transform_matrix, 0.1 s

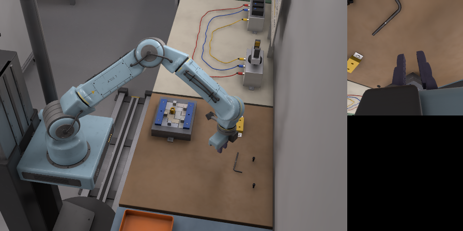R 646 69 941, 0 0 -100, -52 -85 0, 20. Base. Camera 611 -1035 2163, -10 71 -70, 99 16 2
matrix: 0.852 -0.524 -0.002 0.646 -0.524 -0.852 -0.004 0.069 0.000 0.005 -1.000 0.941; gripper: 0.020
base: 0.000 0.000 0.000

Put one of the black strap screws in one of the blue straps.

matrix: 0.933 -0.361 -0.002 0.693 -0.361 -0.933 -0.003 0.033 -0.001 0.004 -1.000 0.940
